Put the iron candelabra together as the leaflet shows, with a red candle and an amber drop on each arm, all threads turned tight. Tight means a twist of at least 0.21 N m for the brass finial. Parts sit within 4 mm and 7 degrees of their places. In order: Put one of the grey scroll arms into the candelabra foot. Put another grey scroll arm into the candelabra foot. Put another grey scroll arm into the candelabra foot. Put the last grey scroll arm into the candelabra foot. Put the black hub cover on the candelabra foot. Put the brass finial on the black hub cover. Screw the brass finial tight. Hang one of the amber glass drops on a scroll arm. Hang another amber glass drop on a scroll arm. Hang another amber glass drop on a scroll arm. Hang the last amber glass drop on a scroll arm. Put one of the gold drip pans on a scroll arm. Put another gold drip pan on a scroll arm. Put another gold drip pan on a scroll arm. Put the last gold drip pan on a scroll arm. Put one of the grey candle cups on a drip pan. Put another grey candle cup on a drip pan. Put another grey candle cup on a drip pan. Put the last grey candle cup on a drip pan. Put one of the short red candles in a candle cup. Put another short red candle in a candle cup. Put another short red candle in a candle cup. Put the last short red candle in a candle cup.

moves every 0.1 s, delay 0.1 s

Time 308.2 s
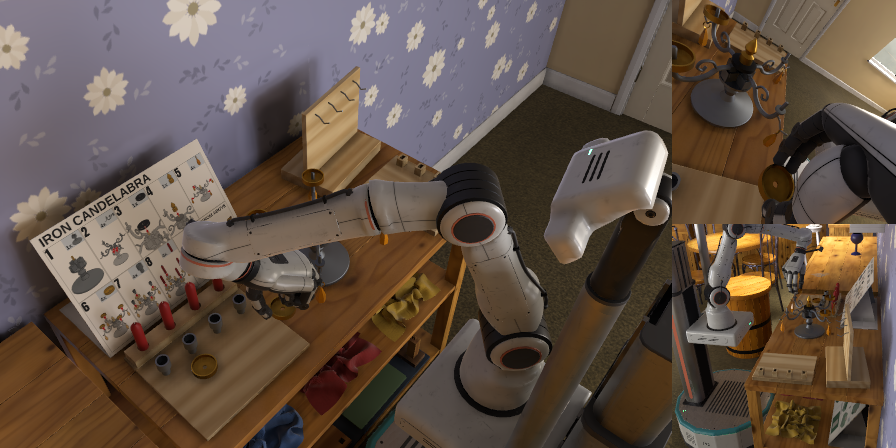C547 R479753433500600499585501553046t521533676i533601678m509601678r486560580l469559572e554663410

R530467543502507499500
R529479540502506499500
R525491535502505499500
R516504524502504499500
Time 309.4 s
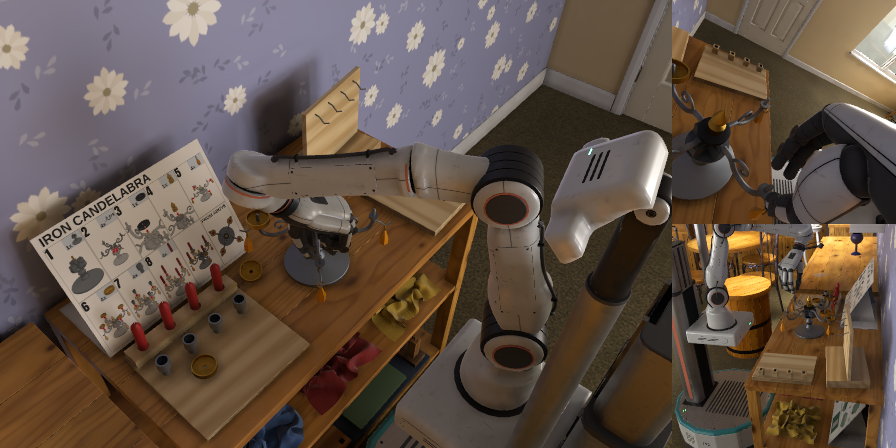C547 R496742457500600502591499542027t521543677i534592678m509591678r486558593l469555585e567659414

Rt500490500i500507500m500509500
Rt500484500i500513500m500515500
Rt500484500i500515500m500516500
hold
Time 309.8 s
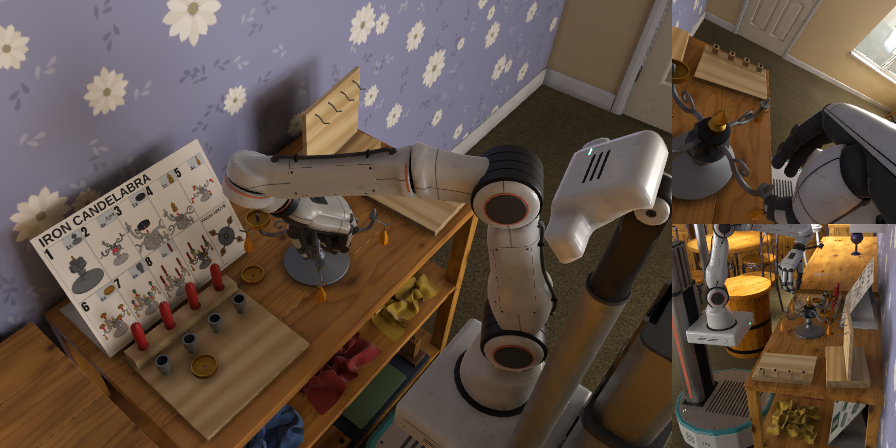C547 R496742457500600502591499542041t521535677i534598678m509598678r486558594l469555585e567659414

hold
hold
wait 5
Rt500499500i499501500
Rt500493501i498509502m499490496
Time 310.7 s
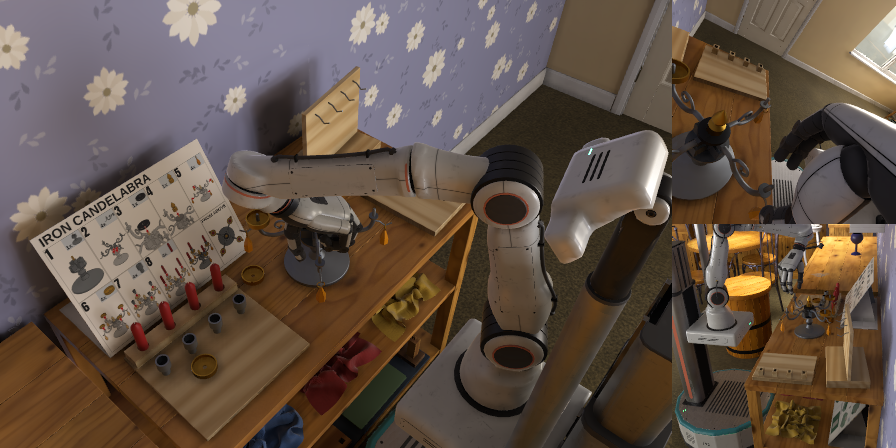C547 R496742457500600502591499542061t521525677i534608678m509608678r486558594l469555585e567659414

Rt500480502i495519502m498470478
Rt500471500i493530500m499457450
Rt501470498i493526498m501469441
Rt501479496i493518496m502488457
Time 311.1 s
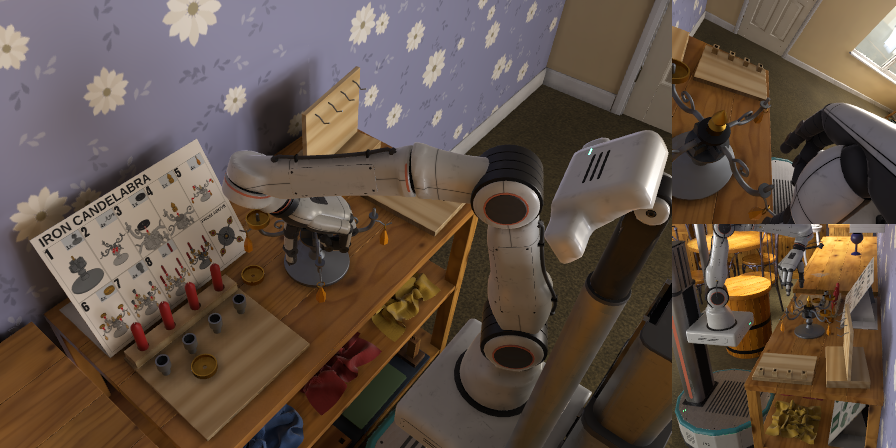C547 R496742457500600502591499542080t521500678i527636680m507567637r486558594l469555585e567659414

Rt500490498i495508497m501497484
Rm500500493
hold
hold
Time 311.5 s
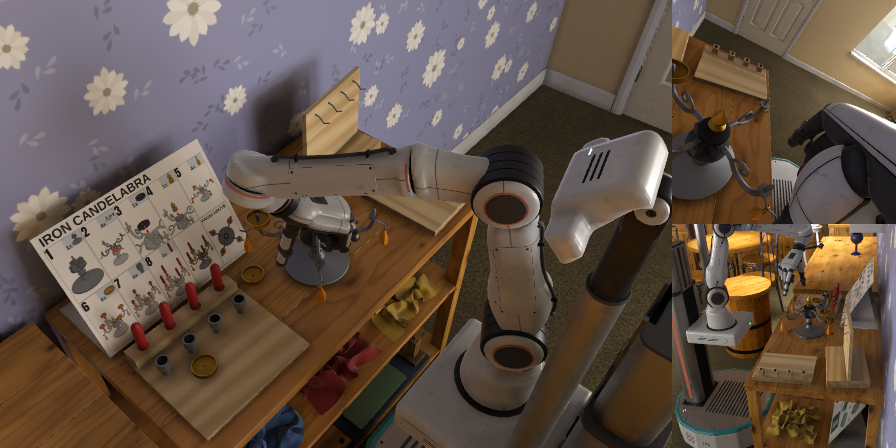C547 R496742457500600502591499542099t521484675i522648676m509561608r486558594l469555585e567659414

hold
hold
R495492503501502501500t500509501i500488502
R487486507502506501500t500515501i500482502
R475490512503511501500t500514501i500484501
